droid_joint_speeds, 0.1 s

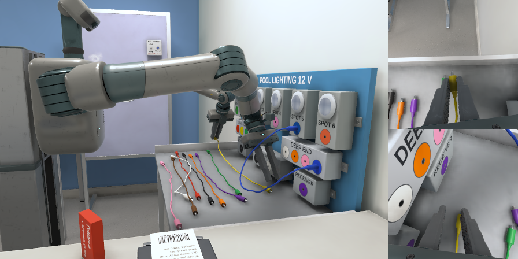R joints 101 11 -122 79 -95 86 -34, 717 -171 56, 16 -48 -86, -98 -20 -7, 29. L joints 99 35 -111 88 -98 100 -32, 659 356 96, -6 50 -86, 99 11 0, 14. Torso joints 645. Base. Camera 259 -982 388, 21 96 -18, 98 -21 0

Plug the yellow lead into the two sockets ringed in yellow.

[-0.04, -0.02, 0.00, -0.04, 0.03, 0.02, 0.02, 0.77, 0.00, 0.00, 0.00, 0.00, 0.00, 0.00, 0.00, 1.00, 0.000, 0.000, 0.000, 0.00]
